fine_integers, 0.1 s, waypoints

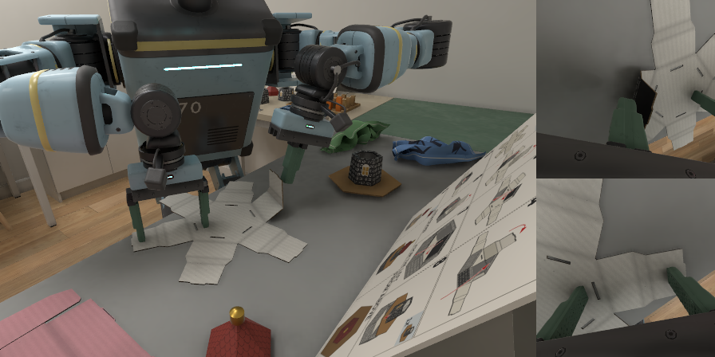R 414 -129 14, 0 -1 -100, 2 -100 1, 99. L 410 95 68, 1 -29 -96, 1 -96 29, 0. Base. Camera 919 -150 337, -84 33 -44, 38 93 -1
41418,-12895,1442,31267,242,47,9892,40971,9545,6789,28474,130,137,0,0,0,0

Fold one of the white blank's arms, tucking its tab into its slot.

41419,-12970,728,30997,319,30,10000,40972,9090,5473,27921,89,131,27,-77,3,0
